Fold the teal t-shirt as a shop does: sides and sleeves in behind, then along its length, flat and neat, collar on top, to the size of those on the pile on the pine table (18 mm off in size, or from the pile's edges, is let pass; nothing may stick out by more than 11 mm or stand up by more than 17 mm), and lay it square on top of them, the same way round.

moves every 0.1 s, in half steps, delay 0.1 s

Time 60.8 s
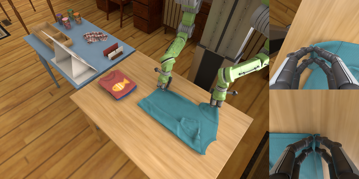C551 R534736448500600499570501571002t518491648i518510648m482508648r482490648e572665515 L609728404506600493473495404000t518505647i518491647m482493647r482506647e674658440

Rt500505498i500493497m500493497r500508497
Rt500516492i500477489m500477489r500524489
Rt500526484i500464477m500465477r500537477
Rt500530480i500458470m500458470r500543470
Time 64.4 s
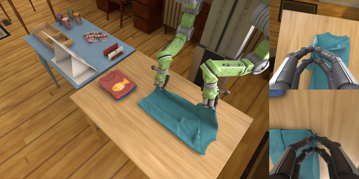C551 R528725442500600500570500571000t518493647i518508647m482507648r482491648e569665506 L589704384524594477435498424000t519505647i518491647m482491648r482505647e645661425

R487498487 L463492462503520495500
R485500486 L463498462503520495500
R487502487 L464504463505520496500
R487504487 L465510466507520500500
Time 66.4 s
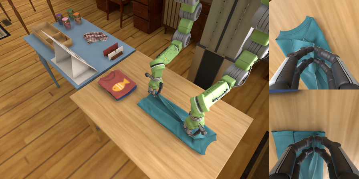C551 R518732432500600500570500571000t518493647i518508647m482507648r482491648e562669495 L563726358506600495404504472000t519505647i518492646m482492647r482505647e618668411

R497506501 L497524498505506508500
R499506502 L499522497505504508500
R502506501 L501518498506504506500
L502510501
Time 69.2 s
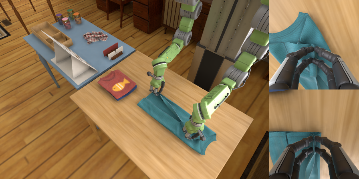C551 R521733436500600500570500571002t518490646i518508646m482508646r482491646e565668499 L562732357500600500403500477000t519508646i518492645m482491646r482503643e618670410

R502494501t500482501i500520502m500521501r500480501 L499494502t500517501i500481502
Rt500494501i500509501m500510501r500491501 L500496500t500506500i500491501m500492501
R500498500m500502500 Li500498500
Rt500502500m500499500r500501500 L502498501
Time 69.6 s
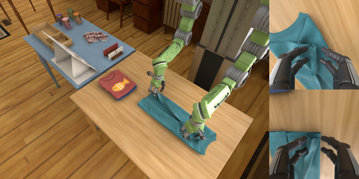C551 R521732436500600500570500571038t518473647i518527647m482527647r482473647e565668500 L562731357500600500403500477035t518526646i518474647m482476647r482525646e618669410

Ri500499500
hold
hold
hold
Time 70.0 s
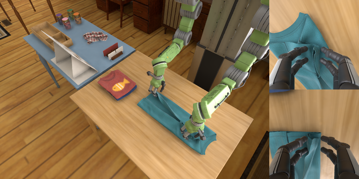C551 R521732436500600500570500571036t518474647i518526647m482526646r482474647e565668499 L562731357500600500403500477035t518525646i518475647m482475647r482525647e618669410

hold
hold
L503498502
hold
hold
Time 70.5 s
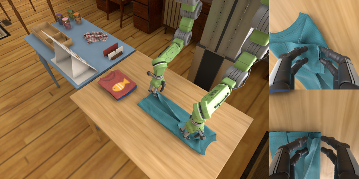C551 R521732436500600500570500571036t518474647i518526647m482526646r482474647e565668499 L562731357500600500403500477035t518525646i518475647m482475647r482525647e618669410

hold
R496500495 L497498501
R491500492 L493498500
R488500490 L488498500
R489500488 L487496499
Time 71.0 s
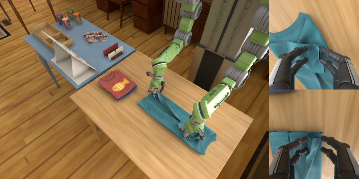C551 R520732435500600500570500571036t518474647i518526647m482526646r482474647e564668498 L561730357500600500403500477035t518525646i518475647m482475647r482525647e618669409

R489500488 L486494496
R490500489 L486494496
R490500489 L485492498
R490500489 L485490498
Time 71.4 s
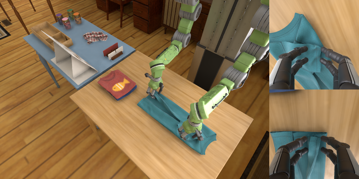C551 R517733432500600500570500571036t518474647i518526647m482526646r482474647e562669495 L558730356500600500403500477035t518525646i518475647m482475647r482525647e615669408

R489502488 L483488496
R489500488 L483486496
R488500490 L482484495
R488500490 L482482495
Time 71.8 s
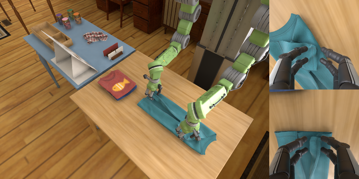C551 R515733430500600500570500571036t518474647i518526647m482526646r482474647e560669492 L555728355500600500403500477035t518525646i518475647m482475647r482525647e613668406

R490500489 L484482495
R490500489 L484480495
R489500488 L486480496
R489500488 L488480497
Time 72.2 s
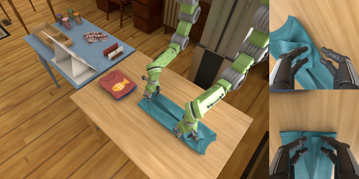C551 R512733427500600500570500571036t518474647i518526647m482526646r482474647e558669489 L551724354500600500403500477035t518525646i518475647m482475647r482525647e609666403

R489500488 L488480497
R489500491 L488480497
R490500489 L490484496
R490500489 L492486497
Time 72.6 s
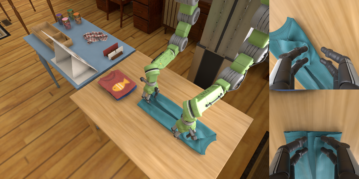C551 R509733424500600500570500571036t518474647i518526647m482526646r482474647e556670486 L548720353500600500403500477035t518525646i518475647m482475647r482525647e607665402

R494500494 L496490500
hold
hold
hold
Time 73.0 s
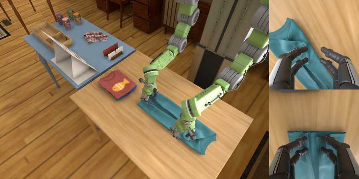C551 R508734423500600500570500571036t518474647i518526647m482526646r482474647e554670484 L546718352500600500403500477035t518525646i518475647m482475647r482525647e606664401

hold
R504486505t500497500i500503500m500502500r500498500 L513500501500498500500t500503500i500497500m500496500r500503500
R509476508t500491500i500508500m500508500r500492500 L525500502500494500500t500508500i500491500m500491500r500509500
R512478503t500487500i500514500m500513500r500487500 L533500504500492500500t500513500i500486500m500486500r500514500
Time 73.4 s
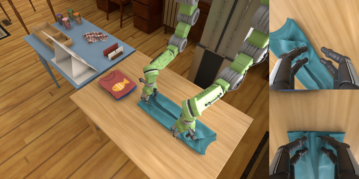C551 R508732423500600500570500571039t518472647i518527647m482527646r482473647e555669485 L548718352500600500403500476038t518527646i518473647m482473647r482527647e607665402

R512486496t500484500i500517500m500517500r500483500 L536500506500490500500t500516500i500483500m500483500r500517500
R511490490t500483500i500518500m500518500r500482500 L539502506500490500500t500517500i500482500m500482500r500518500
R512490489t500483500i500518500m500518500r500482500 L538502503500490500500t500517500i500482500m500482499r500518500
R515490488t500486500i500515500m500515500r500485500 L538504503500488500500t500514500i500485500m500485499r500515500
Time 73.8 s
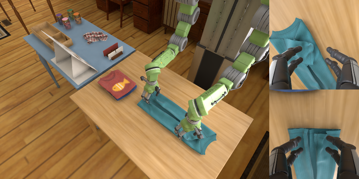C551 R511729422500600500570500571080t518452647i518547647m482547647r482453647e555669485 L556718353500600500405500469078t518547647i518453647m482453647r482547647e613666405

R515492488 L540506504500488500500t500509500
R515492488 L542506505500488500500m500495500
R515492488 L539508506500486500500
R515494488 L537510505501486498500
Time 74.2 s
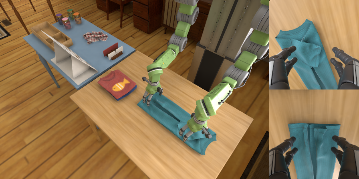C551 R514727419500600500570500571102t518441647i518559647m482559647r482441647e555669484 L564720354499600500408499460101t518559647i518442647m482441647r482558647e618667409

R514498490 L536512504501486498500
R513500491 L533514504498486499500
R513502491 L530514505498486499500
R511504490 L528516504500486500500
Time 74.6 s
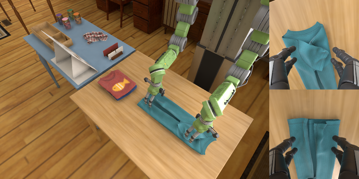C551 R516727417500600500570500571102t518441647i518559647m482559647r482441647e555669484 L570722354500600500412500452101t518559647i518441647m482441647r482558647e621668412

R510504492 L526516504500486500500
R509506494 L521518504500486500500
R508510495 L518518502500486500500
R508512495 L515520502500486500500
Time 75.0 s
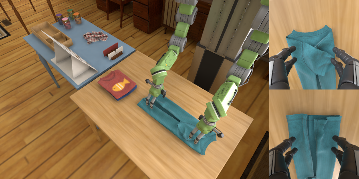C551 R518729415500600500570500571102t518441647i518559647m482559647r482441647e554669483 L576726355499600500419500442101t518559647i518441647m482441647r482558647e624670415

R505514496 L512520503500486500500
R504514498 L512520503500488500500
R503514499 L511520502500490500500
R503514499 L506518502498490499500
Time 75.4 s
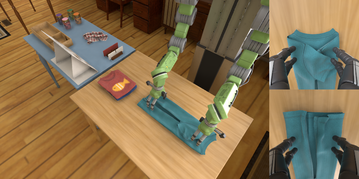C551 R519731414500600500570500571102t518441647i518559647m482559647r482441647e554670483 L578730355499600500424500435101t518559647i518441647m482441647r482558647e625671416

R503514499 L503518502498490499500
R502514501 L502516501500492500500
R502512501 L502514501500494500500
R502506501
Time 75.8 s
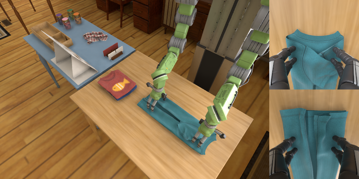C551 R519735414500600500570500571102t518441647i518559647m482559647r482441647e554670482 L579734355500600500429500430101t518559647i518441647m482441647r482558647e626671416

hold
hold
L501500503
hold
hold
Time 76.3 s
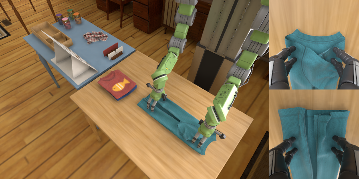C551 R519735414500600500570500571102t518441647i518559647m482559647r482441647e554670482 L579736355500600500429500429102t518559647i518441647m482441647r482558647e626672416

R500498500t500495500i500505500m500505500r500495500 L500498500t500505500i500495500m500496500r500505500
R498498499t500491500i500509500m500509500r500491500 L499498497t500510500i500489500m500490500r500511500
R497500498 L498498496t500510500i500489500m500489500r500511500
R497500498 L497500498t500507500
R498498499 L497500498
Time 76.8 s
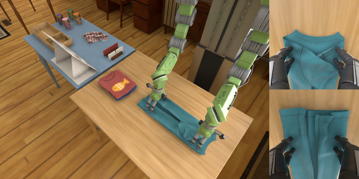C551 R519736413500600500570500571120t518432647i518568647m482568647r482433647e554670482 L579735354500600500429500429123t518569647i518430647m482430647r482570647e625672416

R498498499
R498500499 L498498499
R498500499 L497498498
hold
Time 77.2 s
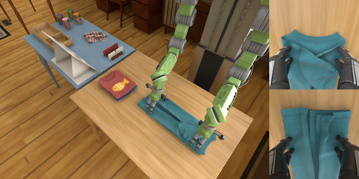C551 R518735413500600500570500571121t518432647i518568647m482568647r482432647e553670481 L578735354500600500429500429126t518571647i518429647m482429647r482571647e624672415

hold
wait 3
R501498503
hold
hold
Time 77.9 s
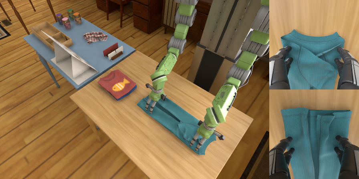C551 R518735413500600500570500571121t518432647i518568647m482568647r482432647e553670481 L578735353500600500429500429126t518571647i518429647m482429647r482571647e624672415

hold
R502478501t500506500i500496500m500495500r500505500 L502476501t500494500i500505500m500506500r500495500
R501458503t500512500i500490500m500489500r500511500 L499454502t500488500i500510500m500511500r500490500
R502462508499508502500t500511500i500490500m500489500r500511500 L487458509500504500500t500489500i500511500m500512500r500489500
R506480516500516500500t500507499i500490499m500489499r500511499 L474474514500510500500t500492499i500510499m500511499r500490499
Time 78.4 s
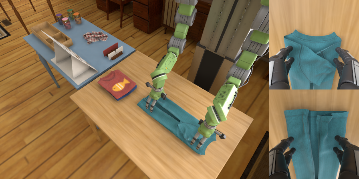C551 R518730413500600500571500571104t518441647i518561647m482560647r482440647e554669482 L577730353500600500429500429109t518562647i518437647m482437647r482563647e624670415

R508490521498520499500t500504500i500490500m500489500r500511500 L465482518502514501500t500495500i500510500m500511500r500490500
R505490522498522499500t500504500i500489500m500488500r500512500 L459482519502518501500t500496500i500511500m500512500r500489500
R506490525500526500500t500506500i500488500m500487500r500512500 L457482523502520501500t500494500i500512500m500513500r500489500
R507488526500528500500t500508500i500489500m500488500r500512500 L454480523500520500500t500492500i500511500m500512500r500489500
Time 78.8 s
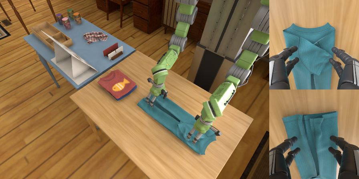C551 R519728416500600499579501561088t518446647i518550647m482548647r482452647e555669485 L571726357500600500423500436092t518556647i518448647m482450647r482552647e623670413

R509488527500530500500t500508500i500489500m500488500r500512500 L452478527500520500500t500492500i500511500m500512500r500489500
R507488526498530499500t500508500i500488500m500488500r500512500 L450480527502522501500t500492500i500512500m500512500r500488500
R507490526498532499500t500508500i500488500m500489500r500511500 L448482529502524501500t500492500i500512500m500512500r500488500
R507492526500534500500t500510500i500494500m500495500r500505500 L446482529502524501500t500491500i500512500m500505500r500488500
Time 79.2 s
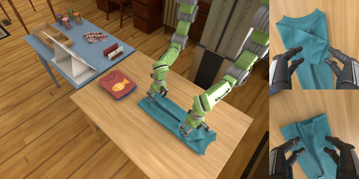C551 R521725422500600498591501542064t518456647i518536647m482534647r482466647e558669490 L560722362500600501414500449068t518546647i518462647m482464647r482538647e619668411

R506492525500536500500t500512500i500494500m500496500r500504500 L446482532502524501500t500489500i500506500m500505500r500494500
R506492525500536500500t500512500 L445484534502526501500t500488500i500505500m500504500r500495500
R507494523498536499500t500510497i500482495m500483495r500517495 L444484536502528501500t500495500m500501500
R506496520497538501500t500502500i500498500m500499500r500501500 L444486536502528501500t500490498i500518495m500518496r500482495
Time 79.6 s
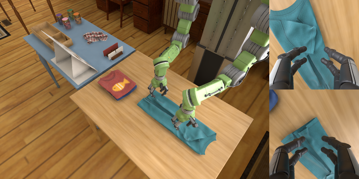C551 R522724427499600498598501517042t518470647i518528647m482527647r482473647e561669495 L548719368500600501406501466044t518533647i518472647m482472647r482528647e612667409

R504498519499538502500t500500501 L446488537502528501500t500497500i500501500m500501500r500499500
R503500518500536500500t500499501 L448490538502528501500t500495499i500504499m500505499r500496499
R502502515498536499500 L448492538502528501500t500500501i500492502m500493502r500508502
R503502514498536499500 L448494538502530501500m500495501
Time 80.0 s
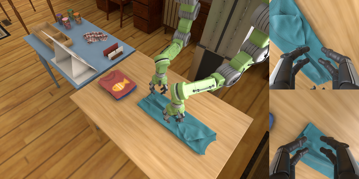C551 R522723431498600497599501490035t518473647i518525647m482525646r482475646e563669498 L537716376501600502401501486030t518526646i518479646m482479646r482521646e605664408

R501502513500536500500 L448496541502530501500
R501504513500536500500 L452500543502530501500
R501506510498534499500 L454502542502528501500
R500508507497532501500 L455504540501528503500
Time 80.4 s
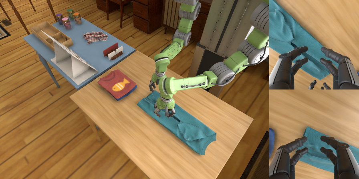C551 R522724433498600497593501464036t518474646i518525647m482526646r482474647e565670500 L525716385502600503400502508035t518526647i518475647m482474647r482525647e597662408

R500508504499530502500 L456506539501528503500
R501508503500528500500 L459508538502528501500
R501508503498526499500 L461508539502528501500
R499508502498524499500 L464510539502526501500
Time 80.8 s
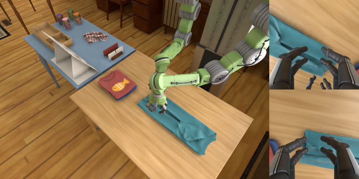C551 R522726435497600496582501443036t518474646i518526647m482526646r482474647e566670501 L516718393503600503404502529035t518526647i518474647m482474647r482526647e589660409

R499506502499520502500 L466512538501524503500
R499506502500518500500 L469514537501524503500
L470514536502524501500
R503500499500504500500 L473514535502524501500
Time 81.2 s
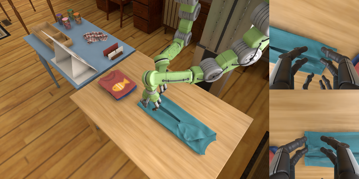C551 R521728435496600496572500431036t518474646i518526647m482526646r482474647e566671502 L508721401503600503411501546035t518526647i518474647m482474647r482526647e582658411

L475516532502522501500
L478516531501520503500
L479514529501518503500
L483516527502516501500
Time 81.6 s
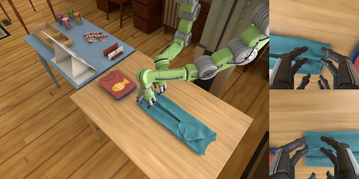C551 R521728435496600496571500430036t518474646i518526647m482526646r482474647e566671501 L502724408504600504420501561035t518526647i518474647m482474647r482526647e576655413

L485514524502516501500
L489512521501514503500
L494506513
L501502503500502500500
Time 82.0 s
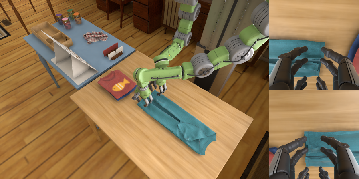C551 R521728435497600496571500430036t518474646i518526647m482526646r482474647e566671501 L498728414504600504428500570035t518526647i518474647m482474647r482526647e572653416

L503498499
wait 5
R503498499
hold
hold
R503504499 L503502499
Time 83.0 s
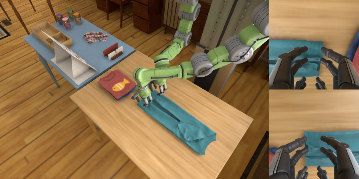C551 R521728435497600496571500430036t518474646i518526647m482526646r482474647e566671501 L498728414504600504429500570035t518526647i518474647m482474647r482526647e571653416

R503510499 L502508501
R503514499 L502512501
R503516499 L503514499
R503516499 L503518499
